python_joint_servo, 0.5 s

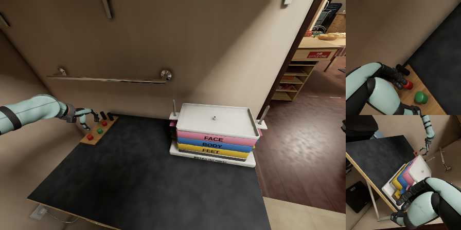R joints 69 85 -28 84 160 -113 -31, 529 -355 222, 11 0 -99, 0 100 0, 14, tips 13 26 105, 18 53 105, 3 53 105. L joints 49 101 -45 88 110 -47 18, 563 523 84, 0 0 -100, -100 1 0, 44, tips 12 -11 105, 17 -68 105, 3 -68 105. Torso joints 130. Base. Head 14 24. Camera 234 22 484, 73 22 -65, 23 -97 -7
right.servo_j([1.207, 1.478, -0.489, 1.471, 2.796, -1.966, -0.536])
right.gripper.move(0.014)
right.move_thumb(0.013, 0.026, 0.105)
right.move_index(0.018, 0.053, 0.105)
right.move_middle(0.003, 0.053, 0.105)
left.servo_j([0.860, 1.755, -0.782, 1.539, 1.920, -0.814, 0.314])
left.gripper.move(0.044)
left.move_thumb(0.012, -0.011, 0.105)
left.move_index(0.017, -0.068, 0.105)
left.move_middle(0.003, -0.068, 0.105)
torso.move(0.130)
base.move(0.000, 0.000, 0.000)
head.move(0.239, 0.422)

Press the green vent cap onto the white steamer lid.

right.servo_j([1.226, 1.426, -0.500, 1.405, 2.793, -1.960, -0.534])
left.servo_j([0.860, 1.733, -0.785, 1.523, 1.905, -0.811, 0.311])
left.gripper.move(0.033)
left.move_thumb(0.013, -0.017, 0.104)
left.move_index(0.017, -0.063, 0.105)
left.move_middle(0.003, -0.065, 0.105)
